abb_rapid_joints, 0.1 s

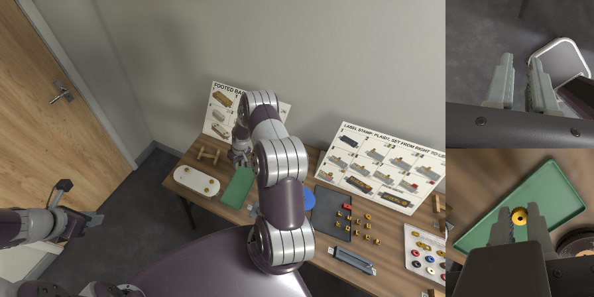R joints 15 45 35 79 -1 21 -22, 453 -294 81, 0 0 -100, 14 -99 0, 19. L joints 30 -1 23 133 56 27 57, 332 245 294, 30 -26 -92, -67 -74 -1, 18. Torso joints 856. Base. Head -23 53. Camera 11 -29 884, 56 -23 -80, -39 -92 0
T_ROB_R: MoveAbsJ [14.9,45.3,34.6,78.9,-0.7,21.2,-22.5], vmax, fine, tool0;
T_ROB_R: g_MoveTo 19.4;
T_ROB_L: MoveAbsJ [29.5,-0.9,23.3,133.2,55.8,27.2,56.9], vmax, fine, tool0;
T_ROB_L: g_MoveTo 18.0;
Set_torso [855.7];
Set_base [0.0,0.0,0.0];
Set_head [-22.8,52.8];

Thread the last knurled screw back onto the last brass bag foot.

T_ROB_R: MoveAbsJ [9.1,45.2,34.6,79.0,0.8,21.5,-41.5], vmax, fine, tool0;
T_ROB_R: g_MoveTo 13.5;
T_ROB_L: MoveAbsJ [29.6,-1.0,23.4,133.3,55.9,27.3,56.8], vmax, fine, tool0;
Set_base [0.0,0.2,0.0];
